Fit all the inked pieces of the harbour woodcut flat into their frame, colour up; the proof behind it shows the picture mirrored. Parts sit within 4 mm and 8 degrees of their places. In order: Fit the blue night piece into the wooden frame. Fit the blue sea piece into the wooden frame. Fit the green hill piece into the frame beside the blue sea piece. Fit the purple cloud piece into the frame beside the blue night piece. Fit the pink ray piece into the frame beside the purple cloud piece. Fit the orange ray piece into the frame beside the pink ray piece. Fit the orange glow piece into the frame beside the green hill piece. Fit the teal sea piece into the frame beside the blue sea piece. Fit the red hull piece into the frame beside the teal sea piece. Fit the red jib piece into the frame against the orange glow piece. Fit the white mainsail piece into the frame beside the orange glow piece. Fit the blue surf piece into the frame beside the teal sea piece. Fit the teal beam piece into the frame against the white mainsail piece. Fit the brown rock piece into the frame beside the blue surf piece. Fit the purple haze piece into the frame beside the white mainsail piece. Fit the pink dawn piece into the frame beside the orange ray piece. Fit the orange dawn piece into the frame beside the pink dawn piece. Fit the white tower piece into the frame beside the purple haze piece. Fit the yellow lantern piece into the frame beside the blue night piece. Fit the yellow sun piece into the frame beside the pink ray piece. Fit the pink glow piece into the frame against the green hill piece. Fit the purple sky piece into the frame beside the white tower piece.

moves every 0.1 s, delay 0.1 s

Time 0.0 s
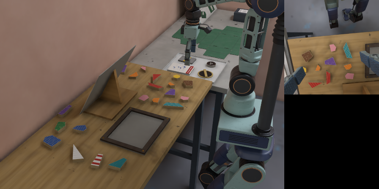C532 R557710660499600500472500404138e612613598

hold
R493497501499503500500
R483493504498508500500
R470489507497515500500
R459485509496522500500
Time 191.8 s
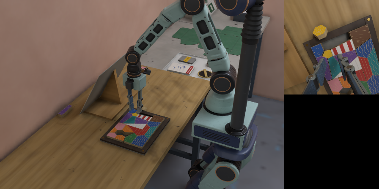C532 R491753619500600501584501445038e550621607

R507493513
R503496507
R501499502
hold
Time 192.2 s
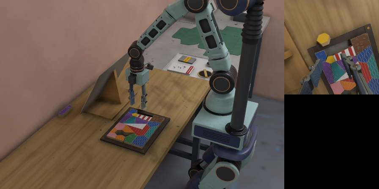C532 R493750624500600500584500445052e553619609

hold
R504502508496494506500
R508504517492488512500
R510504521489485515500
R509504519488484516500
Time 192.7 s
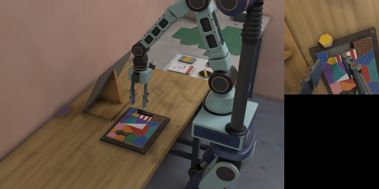C532 R495751627492599494588504453052e557618612

R509504518487483516500
R510504520485482517500
R510505521484481517500
R510506522483480517500
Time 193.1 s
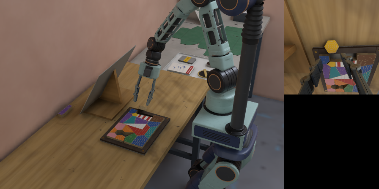C532 R499753636474592469595519474052e563621629

R510508520483482515500
R508509515487487510500e509532550
R505507508493492505500e510523533
R502504503497496502500
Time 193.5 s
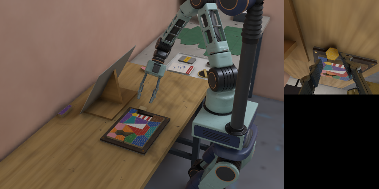C532 R503756644468575442594534492052e567634653

R501501501
hold
hold
R497505497500500499500e501505505
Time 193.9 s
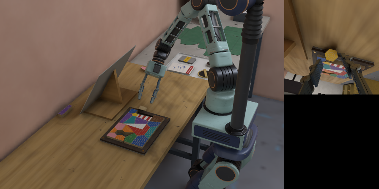C532 R503757645469572438593536495052e568637658

R495510494499499499500e502510511
R495511492e501511511
R496510492e501508508
R496509492e501507507
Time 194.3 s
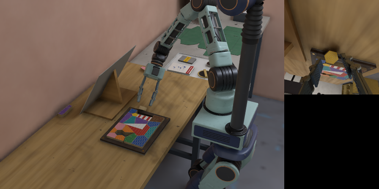C532 R502760643470572437594535495052e569640661

R497507495e501506506
R498504497e501504504
R500501499e501501501
hold
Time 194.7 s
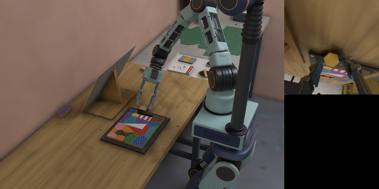C532 R500763640470572438594535495052e569643663

hold
R500500500500500499479
hold
R500500500500500500500
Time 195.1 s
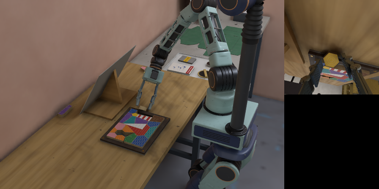C532 R500763640470572438594534495050e569643663

hold
hold
hold
R499498500
R499489500e507496498
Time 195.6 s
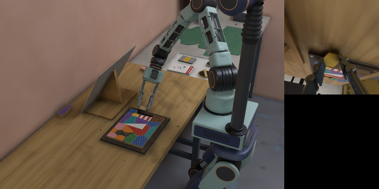C532 R500763640470572438594534495036e569643663

R499480498e513490494
R493479487504503498500e511483485
R485483474507506495500e501476473
R481490466510509493500e488471463
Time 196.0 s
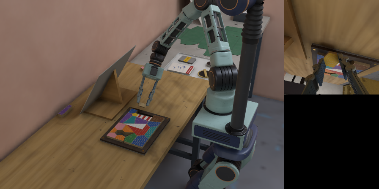C532 R499757638470574440594533494036e573638660

R480496464512510492500
R481500464512510492500
R482501466512510491500
R483500468512510490500
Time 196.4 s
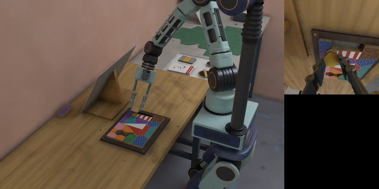C532 R491755622472586458596524485036e565626642

R483500467512510490500
R482500466512510490500e476495458
R482500466511510489500e476500466
R482500466510511489500e473504468
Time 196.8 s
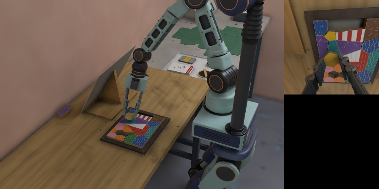C532 R483755608481596478596514474036e554622622

R481501465510511490500e471507467
R483502467509509491500e472510470
R486502472507507493500e476511476
R489502479505505495500e482509484
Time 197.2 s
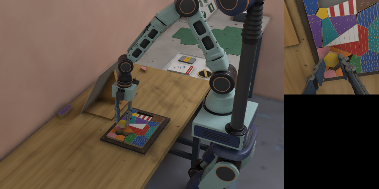C532 R476755593494600495592504461036e542625608

R493502486503503497500
R497501493501502499500
hold
hold
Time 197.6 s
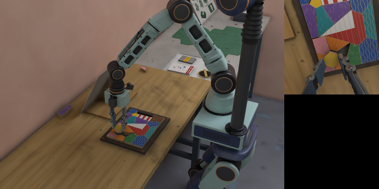C532 R472756586499600501590501456036e536628602

hold
R500503499500500499500
R500505499
R500505500
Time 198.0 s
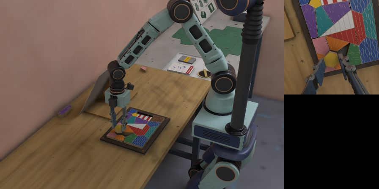C532 R473756586499600501590501456036e536628602

R500505500
R500506500
R500506500
R500507500
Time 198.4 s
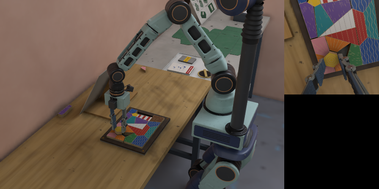C532 R472758586500600501590501456036e534629602

R500508500
R500505500
R500502500
hold
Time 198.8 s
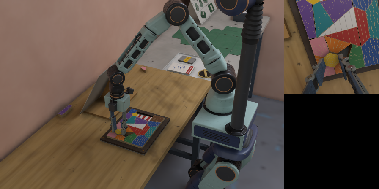C532 R472761586500600501590500456036e533630602

hold
R500500500500500499510
R500500500500500499506
hold
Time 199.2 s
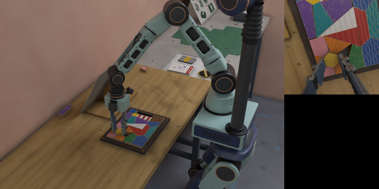C532 R472761586500600501590500456039e532630602

hold
hold
hold
R502490503500502500500
R506480508500504500503
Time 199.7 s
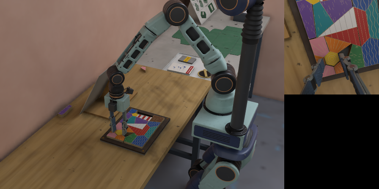C532 R472761586501600501590500456042e532630602

R516479522500508500503
R525485535500512500500
R530492542499514500500
R531496543500515500500
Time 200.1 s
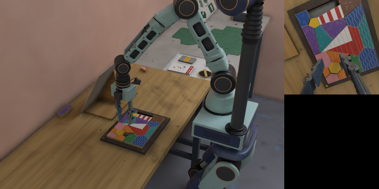C532 R481753598500600500582500443045e542624605

R531499542500516499500
R531499543500517499500
R531499544500518499500
R531500544501518500500
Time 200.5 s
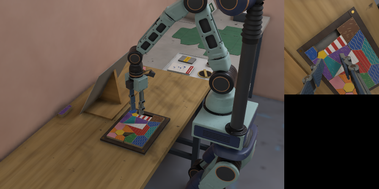C532 R494753617500600500566500425045e552620609

R531500543501518500500
R530500542501518499500
R527500543500518499500
R525500543500519499500
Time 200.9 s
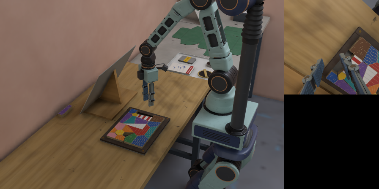C532 R507753636500600500542500409045e560617612

R523500545501519499500
R519500546501518499500
R513500547501519500500
R509501548501519500500
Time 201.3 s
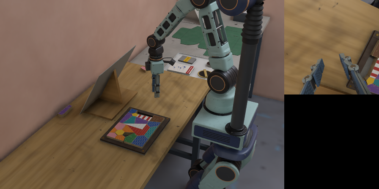C532 R516752656500600499515499401045e561618618

R505501549501518499500
R501500549501518499500
R496500549501518500500
R492500550501519500500
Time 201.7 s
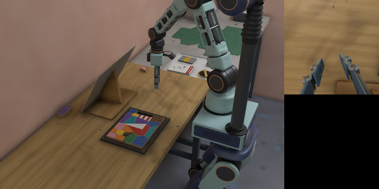C532 R517752678501600499486500401045e557622627

R490501550501519500500
R488501550501518500500
R487500552501518500500
R487501552501518500500
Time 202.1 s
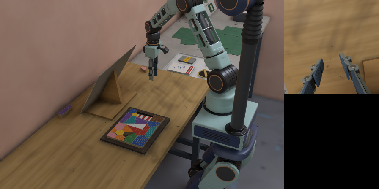C532 R512752700501600499459500409045e550631639

R486501551501517501500
R487501551501516501500
R487501553501516500500
R487502551501515500500
